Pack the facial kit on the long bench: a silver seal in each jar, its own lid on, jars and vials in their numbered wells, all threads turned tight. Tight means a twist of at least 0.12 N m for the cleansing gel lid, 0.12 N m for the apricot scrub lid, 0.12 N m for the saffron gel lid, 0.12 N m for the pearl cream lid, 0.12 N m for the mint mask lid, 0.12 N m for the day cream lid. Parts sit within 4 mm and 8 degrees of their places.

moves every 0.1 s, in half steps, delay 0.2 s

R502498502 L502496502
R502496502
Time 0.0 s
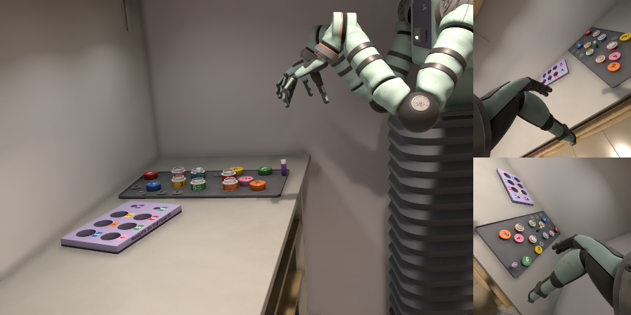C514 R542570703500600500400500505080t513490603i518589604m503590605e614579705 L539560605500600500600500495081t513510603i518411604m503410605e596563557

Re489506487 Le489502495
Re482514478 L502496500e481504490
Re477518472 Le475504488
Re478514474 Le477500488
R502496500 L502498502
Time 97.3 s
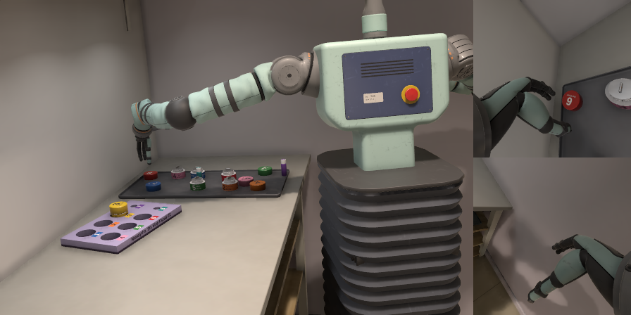C514 R618596716500600499494501600080t513490603i518589604m503590605e692572692 L412617714500600500543500410059t513496604i520425605m506425606e457565629

L500506504
L502500498500500502500
hold
hold
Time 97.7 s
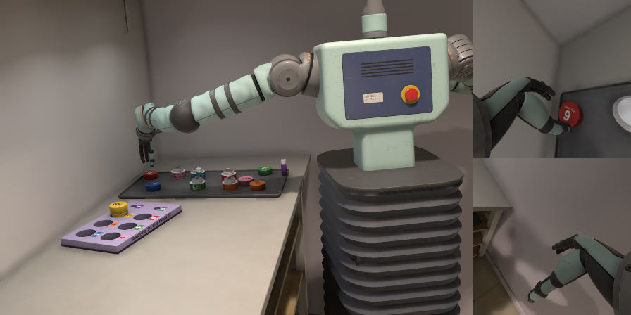C514 R618596715500600500494500600080t513490603i518589604m503590605e692572692 L413621720501600500545500411059t513496604i520425605m506425606e458569636

L502502498
L502512498500502500500
L504524498500504500500
L504532500500506500500
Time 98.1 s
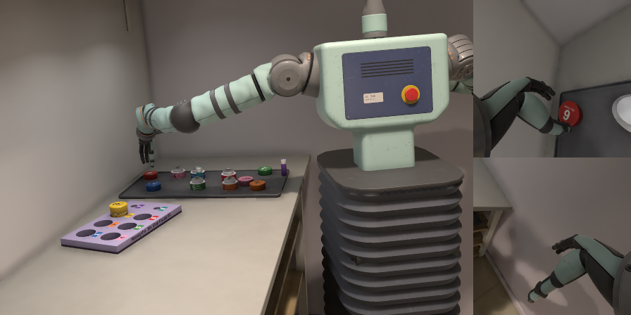C514 R618596715500600499494501600080t513490603i518589604m503590605e692572692 L413622720500600500545500411059t513496604i520425605m506425606e458569636

L502530500
L502524498
L502514498
L502506498
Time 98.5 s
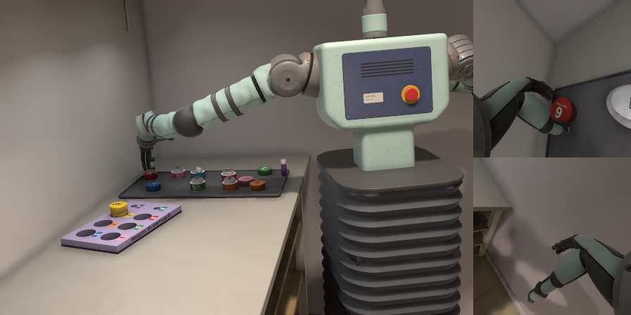C514 R618596715500600499494501600080t513490603i518589604m503590605e692572692 L413629720500600500542500409059t513496604i520425605m506425606e460573638

hold
hold
hold
Lt500494500i500505500m500505499
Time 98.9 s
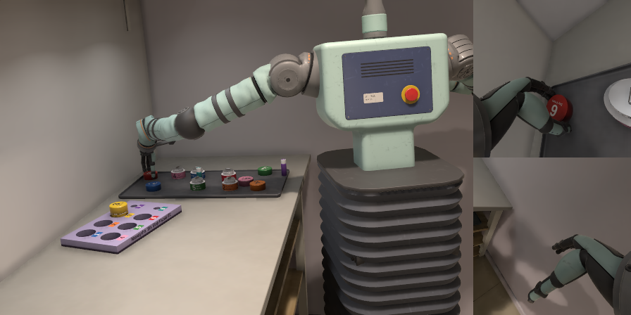C514 R618596715500600499494501600080t513490603i518589604m503590605e692572692 L413632720500600500543500409059t513496604i520425605m506425606e461574638

hold
Lt500494500i500505500m500505500
Lt499495500i500505500m500505500
Lt499495500i500505500m500505500
Lt500501500i500501500m500505500
Lt501493500i500503500m500503500
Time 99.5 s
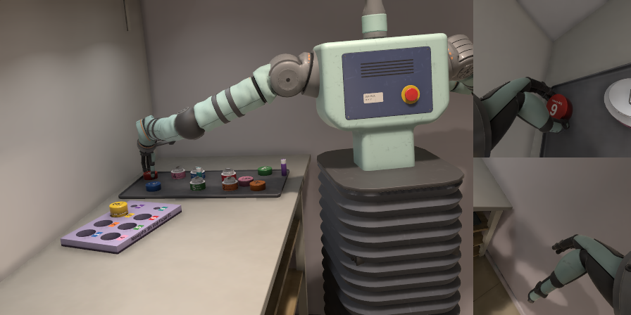C514 R618596715500600499494501600080t513490603i518589604m503590605e692572692 L413632720500600500543500410047t513490604i520431605m506431605e461574638

Lt502476496i499510499m499509498
Lt503462489i499518497m499515495
Lt503461487i498520496m499518494
L502492498t503461485i498523495m500521493
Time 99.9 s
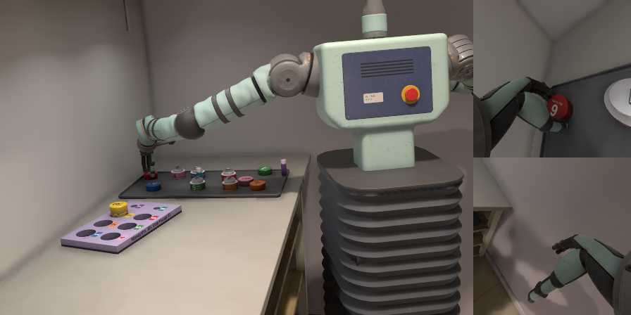C514 R618596715500600499494501600080t513490603i518589604m503590605e692572692 L413632720500600500543500410043t513489604i520433605m505433605e461574638

L502484498
L508466497500502500500
L519442492500504500500
L541434482500506500500
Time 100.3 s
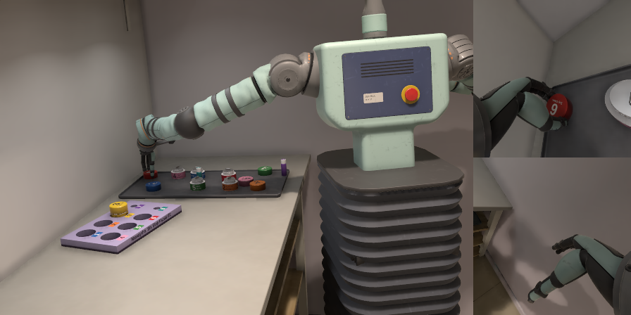C514 R618596716500600499494501600080t513490603i518589604m503590605e692572692 L413630720500600500543500409041t513487604i520433605m505434605e460574638

L572440471500510500500
L597454465500512500500
L613470460500514498500
L619484457500516498500
